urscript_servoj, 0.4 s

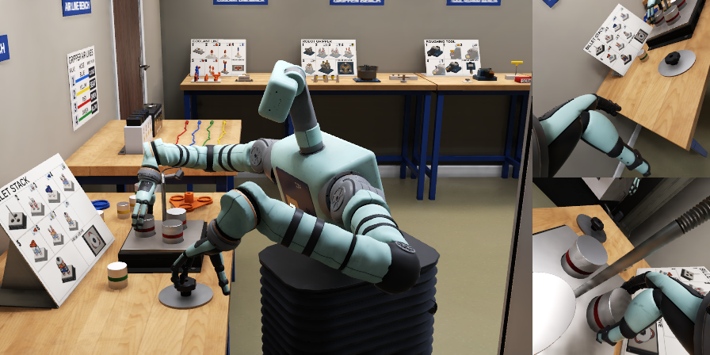R joints 31 77 -1 123 111 -79 8, 487 -276 91, 10 -2 -99, 57 82 4, 67, tips 13 -1 104, 18 79 105, 3 79 106. L joints 43 85 -1 108 129 -91 13, 515 326 172, 0 0 -100, -68 73 0, 81, tips 13 10 103, 18 -89 104, 3 -90 105. Torso joints 116. Base. Camera 848 1360 707, -39 -87 -28, -91 41 0
servoj([0.5329, 1.3434, -0.0093, 2.1421, 1.9413, -1.3831, 0.1317]) # right
rq_move(44) # right
set_thumb([0.013, -0.001, 0.104]) # right
set_index([0.018, 0.079, 0.105]) # right
set_middle([0.003, 0.079, 0.106]) # right
servoj([0.7507, 1.4755, -0.0212, 1.8915, 2.2458, -1.5878, 0.2283]) # left
rq_move(0) # left
set_thumb([0.013, 0.010, 0.103]) # left
set_index([0.018, -0.089, 0.104]) # left
set_middle([0.003, -0.090, 0.105]) # left
set_torso([0.116])
set_base([0.000, 0.000, 0.0000])

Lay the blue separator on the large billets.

servoj([0.6473, 1.4230, -0.0396, 2.1169, 2.0241, -1.4071, 0.2286]) # right
